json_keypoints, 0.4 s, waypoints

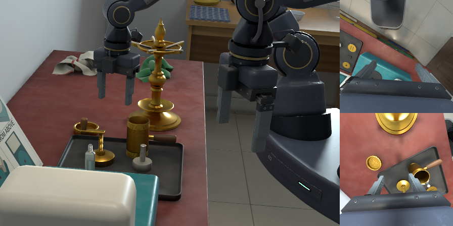R 452 -400 137, 0 -1 -100, -66 75 -1, 69. L 417 156 281, 0 0 -100, 0 100 0, 110. Base. Camera 892 903 656, -39 -84 -37, -92 39 7
{"right": {"points": [452.2, -399.0, 257.3, 481.9, -433.0, 137.6, 423.0, -366.6, 137.1]}, "left": {"points": [417.5, 156.2, 401.2, 417.3, 221.2, 281.2, 417.2, 91.2, 281.1]}, "base": [0.0, 0.0, 0.000]}

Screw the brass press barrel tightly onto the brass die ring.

{"right": {"points": [412.0, -325.4, 269.3, 442.0, -357.9, 149.3, 381.9, -292.5, 149.4]}, "left": {"points": [417.2, 156.5, 401.2, 417.2, 221.5, 281.2, 417.2, 91.5, 281.2]}, "base": [0.0, 0.0, 0.001]}
